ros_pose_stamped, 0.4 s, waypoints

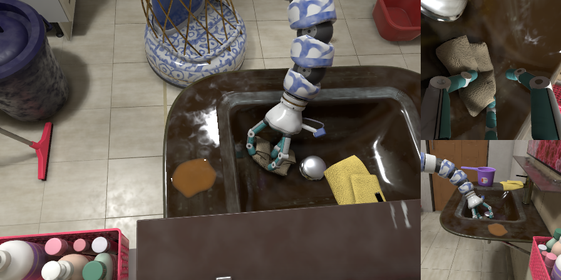R 751 -589 744, 17 -62 -77, -29 -78 56, 58, tips 0 -36 146, 33 19 147, -31 19 146. Camera 786 -920 1489, -21 33 -92, 76 65 6
pose: {position: {x: 0.7508, y: -0.5894, z: 0.7435}, orientation: {x: 0.934, y: -0.112, z: 0.127, w: 0.316}}
gripper: {position: 0.0581}
thumb: {thumb_x: 0.0000, thumb_y: -0.0362, thumb_z: 0.1461}
index: {index_x: 0.0333, index_y: 0.0192, index_z: 0.1466}
middle: {middle_x: -0.0315, middle_y: 0.0186, middle_z: 0.1463}

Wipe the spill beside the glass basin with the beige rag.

pose: {position: {x: 0.7495, y: -0.5907, z: 0.7367}, orientation: {x: 0.933, y: -0.110, z: 0.124, w: 0.319}}
gripper: {position: 0.0454}
thumb: {thumb_x: 0.0000, thumb_y: -0.0294, thumb_z: 0.1465}
index: {index_x: 0.0271, index_y: 0.0160, index_z: 0.1466}
middle: {middle_x: -0.0252, middle_y: 0.0150, middle_z: 0.1463}
